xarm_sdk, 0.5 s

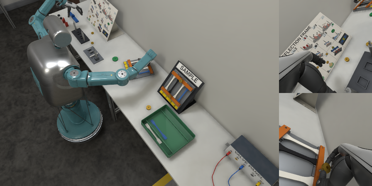R 687 -265 47, -1 0 -100, 65 76 -1, 11, tips 18 28 107, 18 64 108, 7 44 67. L 428 503 172, 0 0 -100, -94 33 0, 96, tips 15 12 123, 21 -106 124, 4 -106 125. Base. Camera -34 -1134 1281, 32 45 -83, 81 -59 0
right.set_servo_cartesian([686.7, -265.2, 46.5, -179.6, -0.1, 139.6])
right.set_gripper_position(96)
right.move_thumb(17.6, 28.2, 106.6)
right.move_index(17.6, 64.4, 107.6)
right.move_middle(6.6, 43.6, 67.0)
left.set_servo_cartesian([428.3, 503.2, 171.7, -180.0, 0.1, -109.5])
left.set_gripper_position(850)
left.move_thumb(15.2, 12.0, 123.1)
left.move_index(21.2, -105.7, 124.2)
left.move_middle(4.1, -106.2, 125.3)
base.move(0.0, 0.0, 0.0)

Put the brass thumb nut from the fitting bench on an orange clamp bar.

right.set_servo_cartesian([687.0, -265.1, 36.2, -180.1, -0.1, 139.6])
right.set_gripper_position(71)
right.move_thumb(17.5, 29.3, 105.8)
right.move_index(18.0, 61.1, 106.1)
right.move_middle(6.6, 43.7, 67.2)
base.move(0.1, -0.2, 0.0)
